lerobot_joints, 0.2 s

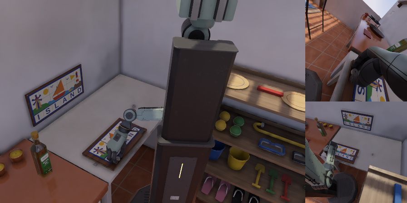R joints -86 -14 95 34 -63 -67, -11 326 46, 0 0 -100, -79 61 0, 28, tips 19 33 148, 31 79 150, 8 80 149, -14 48 79. Torso joints 835. Base. Camera -954 224 1145, 81 -6 -59, -1 -100 8
{"j1.pos": -86.2, "j2.pos": -14.4, "j3.pos": 95.4, "j4.pos": 34.0, "j5.pos": -62.8, "j6.pos": -67.2, "grip.pos": 24, "thumb_x.pos": 19.3, "thumb_y.pos": 32.8, "thumb_z.pos": 148.3, "index_x.pos": 30.7, "index_y.pos": 79.3, "index_z.pos": 149.6, "middle_x.pos": 8.4, "middle_y.pos": 79.9, "middle_z.pos": 149.1, "ring_x.pos": -13.8, "ring_y.pos": 48.3, "ring_z.pos": 79.4, "t1.pos": 834.7, "forward.pos": 0.0, "left.pos": 0.0, "turn_left.pos": 0.0}

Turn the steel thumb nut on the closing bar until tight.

{"j1.pos": -84.2, "j2.pos": -8.5, "j3.pos": 90.5, "j4.pos": 36.9, "j5.pos": -76.1, "j6.pos": -84.5, "grip.pos": 24, "thumb_x.pos": 19.3, "thumb_y.pos": 32.7, "thumb_z.pos": 148.4, "index_x.pos": 30.6, "index_y.pos": 79.4, "index_z.pos": 149.6, "middle_x.pos": 8.6, "middle_y.pos": 79.2, "middle_z.pos": 149.0, "ring_x.pos": -13.8, "ring_y.pos": 48.3, "ring_z.pos": 79.5, "t1.pos": 834.6, "forward.pos": 0.1, "left.pos": 0.0, "turn_left.pos": 0.0}
